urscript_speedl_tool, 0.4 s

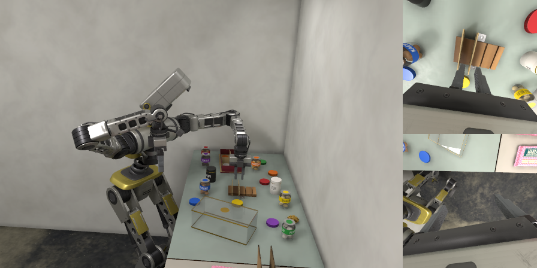R -156 598 1255, 0 100 0, 17 0 -98, 110. L 214 836 1599, 0 100 0, 100 0 -9, 23. Base. Camera 938, 1 35 94, 100 -2 0

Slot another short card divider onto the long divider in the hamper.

speedl(in_tool([0.000, 0.000, 0.000, 0.00, 0.00, 0.00]), a=5) # right
rq_move(0) # right
speedl(in_tool([-0.007, 0.000, 0.004, 0.00, 0.01, -0.04]), a=5) # left
rq_move(202) # left
set_base([0.000, 0.000, 0.000])
